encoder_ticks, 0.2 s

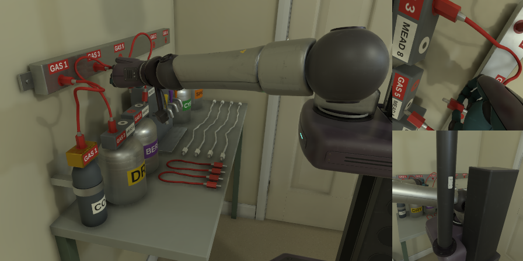R joints -75 78 -82 106 -34 0 35, 627 26 297, 37 -89 -25, 93 38 3, 3, tips 18 34 106, 18 58 108, 7 45 62, -9 42 54, -22 42 51. Torso joints 698. Base. Camera 239 761 508, 23 -88 -41, -97 -26 0
1192,2936,1113,3258,1661,2052,2441,3,18,34,106,18,58,108,7,45,62,-9,42,54,-22,42,51,698,0,0,2048

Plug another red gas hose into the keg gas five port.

1206,2905,1135,3243,1646,2080,2426,0,21,56,92,23,36,93,7,45,62,-10,43,55,-22,42,50,698,0,0,2048
